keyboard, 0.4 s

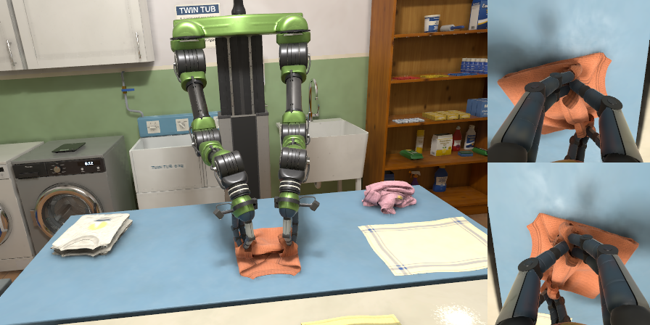R -29 541 902, 0 100 1, -46 -1 89, 0, tips 0 -7 145, 12 7 147, -12 10 146. L 105 541 912, 0 100 1, -32 1 -95, 0, tips 0 10 145, 12 -1 147, -12 -3 146. Base. Camera 1458, -2 31 95, 100 6 0

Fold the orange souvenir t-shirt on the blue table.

R> f14 s7 L> f14 s5 q1
